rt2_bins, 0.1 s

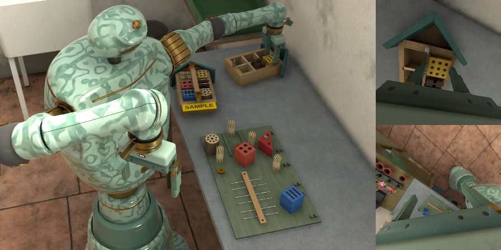R 440 -261 456, -1 0 -100, -96 -26 1, 110. L 114 807 81, 0 0 -100, 89 -45 0, 57. Base. Camera 968 -748 1262, -48 57 -67, 77 64 -2

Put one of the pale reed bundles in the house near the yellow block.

0 128 128 128 128 128 128 0 128 128 137 128 128 128 123 128 128 128
